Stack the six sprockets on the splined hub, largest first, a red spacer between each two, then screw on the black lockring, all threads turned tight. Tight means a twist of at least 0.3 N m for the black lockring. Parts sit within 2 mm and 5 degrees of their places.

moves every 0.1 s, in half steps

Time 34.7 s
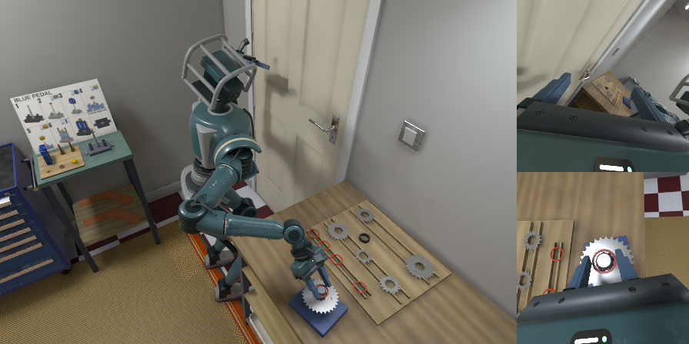C541 R548736382544578456428500430044e450685414 L504662628579507439446458427110e453732660

R500520500
R501520501
R500520503
R501516501
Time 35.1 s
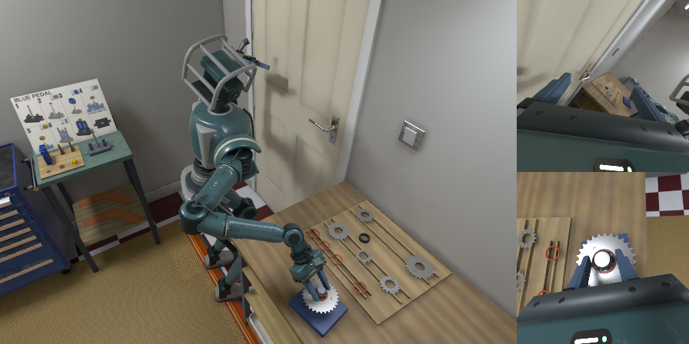C541 R548740382544578455428500430044e450685414 L504662628579507439446458427110e453732660

R501512501
R499506501
hold
hold
R501500501
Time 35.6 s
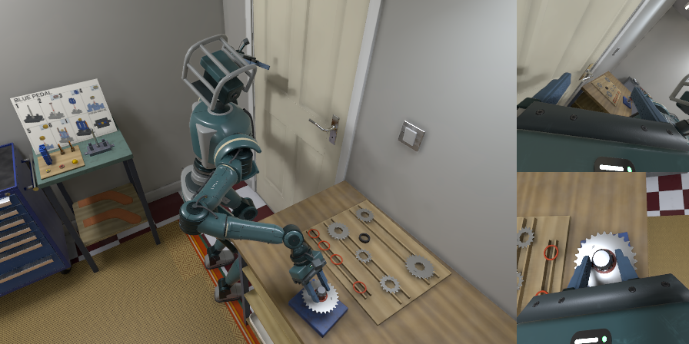C541 R548742382544578455428500430044e450686414 L504662628579507439446458427110e453732660

R501500501500500500540
R501500501500498500540
R500498500500498500540
R499498499500500500540
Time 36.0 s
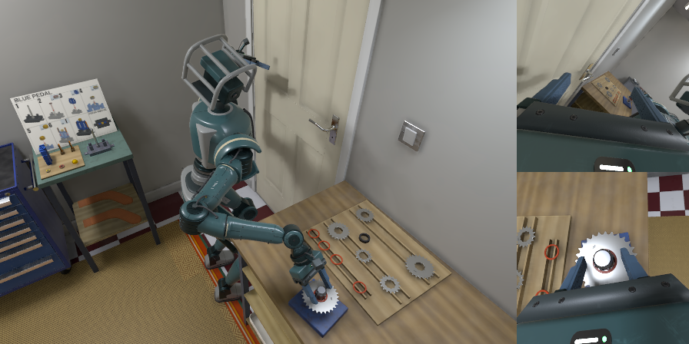C541 R548741382544578456429500430066e450685414 L504662628579507439446458427110e453732660

R499500499500502500540
R500500500500500500532
hold
hold
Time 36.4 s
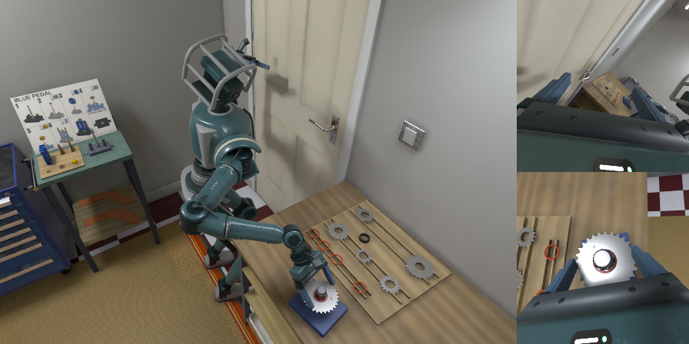C541 R548741382544578456429500430102e450685414 L504662628579507439446458427110e453732660

hold
hold
R500498500
R500484500
R501466501
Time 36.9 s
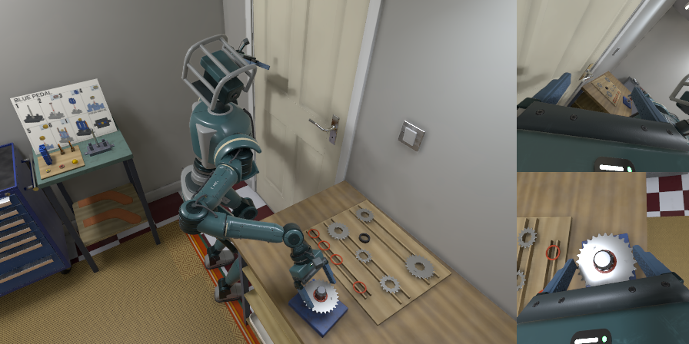C541 R548739382544578456429500430103e450685414 L504662628579507439446458427110e453732660

R517452506e510496496
R536448513500496500500e523500490
R565468524499492499500
R588494531499490499500
